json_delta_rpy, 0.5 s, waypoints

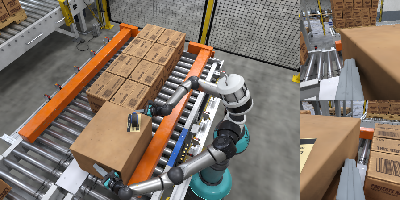R 604 130 1016, 91 28 -31, 27 -96 -9, 0. L 598 532 1027, 95 -26 -14, -26 -97 4, 0. Camera 115 872 2165, 28 -59 -76, -90 -43 0

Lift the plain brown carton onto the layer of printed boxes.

{"right": {"position": {"x": -7.2, "y": 16.4, "z": 125.8}, "rotation": {"roll": 0.4, "pitch": -1.2, "yaw": 1.2}}, "left": {"position": {"x": 1.2, "y": -15.4, "z": 124.4}, "rotation": {"roll": -1.2, "pitch": -1.7, "yaw": -2.5}, "grip": 0.01}}
